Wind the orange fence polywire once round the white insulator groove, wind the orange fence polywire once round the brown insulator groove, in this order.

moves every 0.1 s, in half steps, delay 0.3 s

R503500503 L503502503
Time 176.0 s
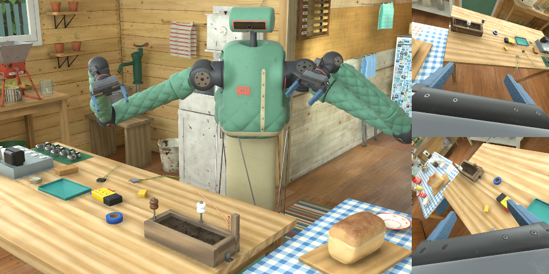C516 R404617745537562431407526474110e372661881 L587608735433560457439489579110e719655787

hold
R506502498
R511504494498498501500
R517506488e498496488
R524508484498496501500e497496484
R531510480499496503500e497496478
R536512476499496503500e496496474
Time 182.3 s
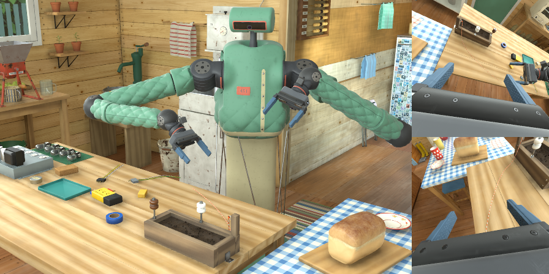C516 R491665722560558445432500427110e367638839 L559623702439562451425474560110e699651763

L417570432498482494500e418462434
L422570435494482494500e417460438
L431566440491484492500e421456443
L438566444489486491500e422452447
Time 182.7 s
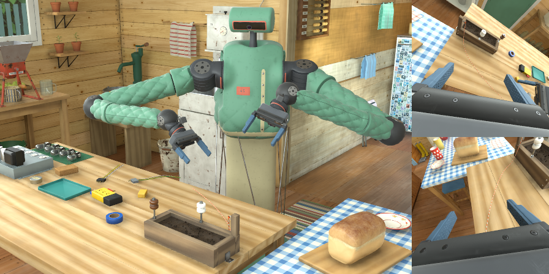C516 R491665722560558445432500427110e367638839 L542636687447564445418475551110e688645753

L447560446486488490500e424452453
L459554450486490490500e430454459
L466548454485492492500e434458464
L474542458485492492500e438464470
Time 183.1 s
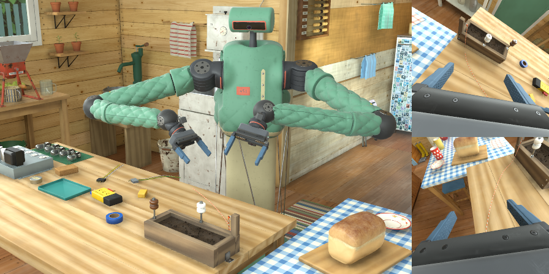C516 R491665722560558445432500427110e367638839 L526652672459563434410485542110e671633740

L482532464487494494500e446466475
L486526469487496494500e447468477
L492520475490496495500e457476482
L496512482492498496500e460486486
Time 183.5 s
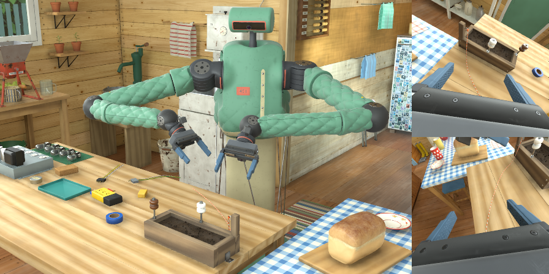C516 R491665722560558445432500427110e368638839 L520661664465559427408494538110e664626735

L499506490e467496489
L501504497497500499500e477500493
L503502501e479504494
hold
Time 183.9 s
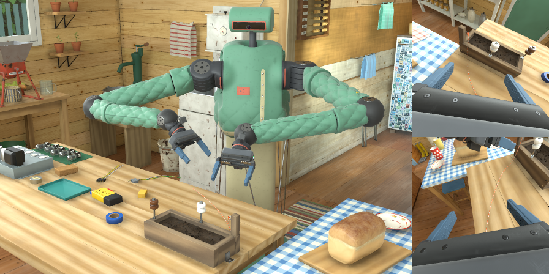C516 R491665722560558445432500427110e368638839 L517664658469555422407500537110e658619732

hold
L503500501
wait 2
L503500503
hold
L503500503
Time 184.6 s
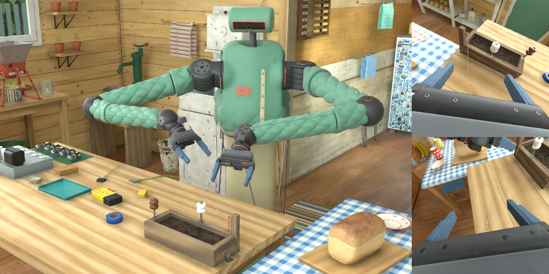C516 R491665722560558445432500427110e368638839 L517665658469554422407500537110e658619732

L503500503
hold
R504510501500500500460 L502510499500500500460
R511548494501500502460 L500548494502500499460
R516588491503500503460 L498588488506500498460e463550495
R518608490504498505500 L498606486506500498460e461552496
R514606491504500505500 L498604488506500498460e461552498
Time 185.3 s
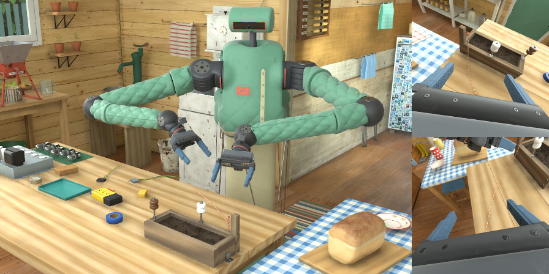C516 R491669721560558445432500427110e368640838 L518669657469555422407500537107e657621732

R514606498504500505500 L500606494506502498469e462556500
R508596499504500505460 L501596497504502499484e463556501
R504564501503500503460 L503564501502500499500e466542500
R503534503501500502472 L503534501e472524498
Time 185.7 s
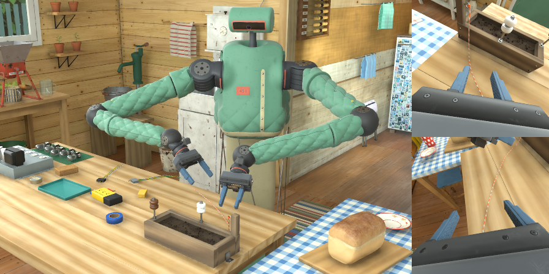C516 R494692719558561447433500426076e372651836 L517692654470559425407500537036e653632732

R503516503 L501516502
R503512503 L501510502
L503508501
hold
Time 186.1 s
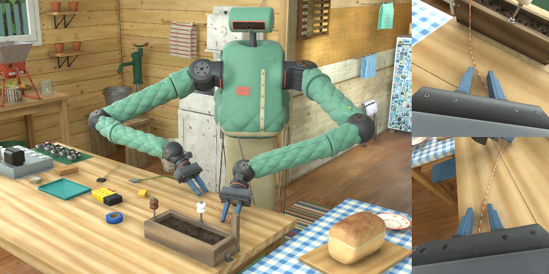C516 R495701719558563447433500426030e374654835 L517701654470560426407500537030e651637733

hold
R503510501503500501471 L503508501502500499470
hold
hold
hold
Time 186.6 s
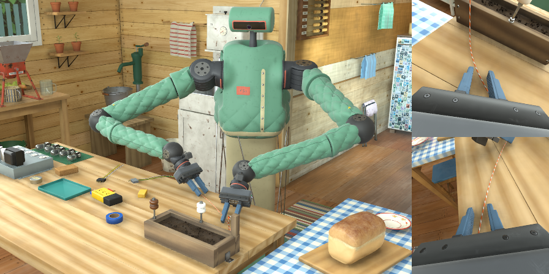C516 R495701719558562447433500426029e374654836 L517701654470559425407500537030e651637733

hold
L502508499
R503504503 L503504501
R494482506501502502500 L499488511502502499500
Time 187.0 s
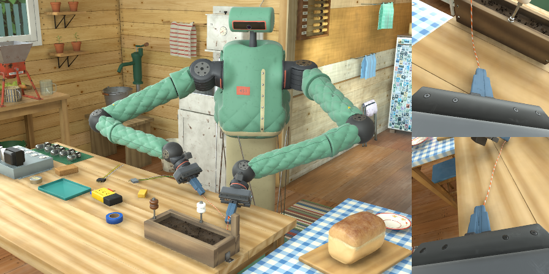C516 R494701719558562447433500426000e374654835 L517701654470560425407500537000e651637733

R480454511501506502500 L494468521502504499500
R462426512500508500500 L485444532500506500500e486470490
R451416511500508500500 L478438536500508500500e477464486
R440416504500508500500 L469440535502508499500
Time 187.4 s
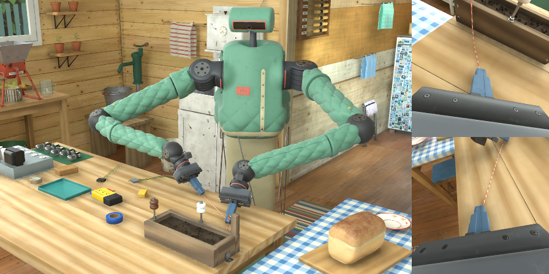C516 R493699719557563447432500427000e372651837 L516700655470560426408500538000e652636733

R435422500500508500500 L464446531502508499500
R425428495500510500500 L458454526502508499500
R422432491500510500500 L456458518500508500500e453476486
R420440488500508500500 L452462515500508500500
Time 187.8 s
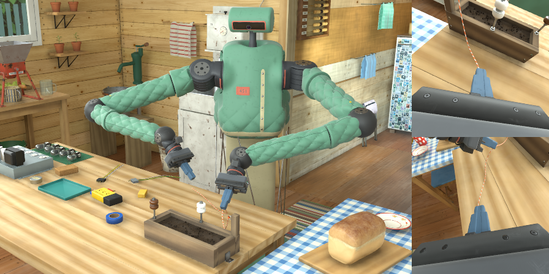C516 R481681721554563444427500431000e366637845 L510687662466561428410500543000e651628731

R418442480500508500500 L451466511502508499500
R416446474500510500500 L449472504502508499500
R418452465500510500500 L447478498500508500500e435488487
R417462457500508500500 L447484492500508500500
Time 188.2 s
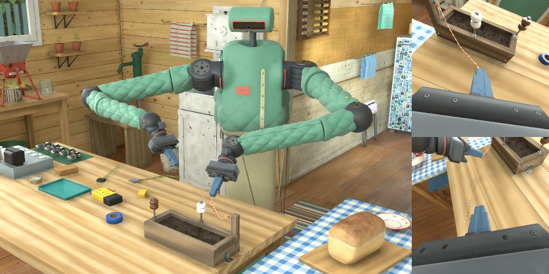C516 R466668719550563440423500436000e363627852 L501679666462561430412500548000e646624729

R420468448500508500500 L447488485500508500500
R420472440501510502500e504512473 L447496479500508500500
R426476433499510503500e507520462 L450500474500508500500
R429474428498510501500e510530453 L450498470500510500500
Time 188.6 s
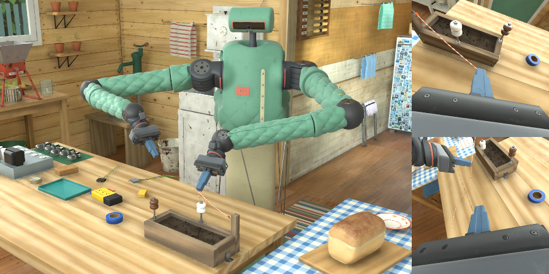C516 R445657709546563437419501442000e362621856 L488674664458562434415500553000e634620727

R434474425498510501500e514534439 L454498467500508500500
R443476428500510500500 L459498469501508502500
R454478435498508501500 L467498475501508502500
R469482449498506501500 L477498482500506500500
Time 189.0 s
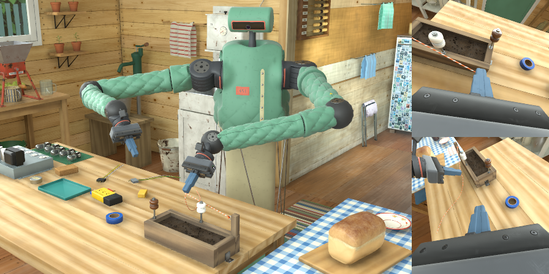C516 R428652694541563434415501447000e363624848 L477673657455563437419501559000e623618726

R481484462498506501500 L488498489500504500500
R489484472498506501500 L492498496501504502500
R494490481 L496498499501504502500
hold
